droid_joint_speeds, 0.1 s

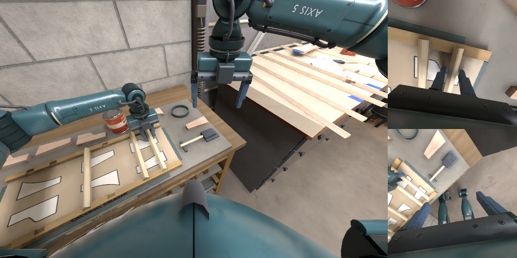R joints 111 26 -87 99 -70 99 -104, 411 -64 277, 0 0 -100, 0 -100 0, 110. L joints 79 42 -88 92 -99 85 80, 496 202 44, 0 0 -100, 50 -87 0, 31. Torso joints 355. Base. Head 0 46. Camera 110 0 484, 69 0 -72, 0 -100 0

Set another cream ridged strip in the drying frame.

[0.00, -0.01, 0.00, -0.01, 0.00, 0.00, 0.00, 0.00, 0.18, 0.15, 0.11, 0.16, 0.15, 0.22, -0.01, 0.72, 0.000, 0.000, 0.000, 0.00, 0.00, 0.00]
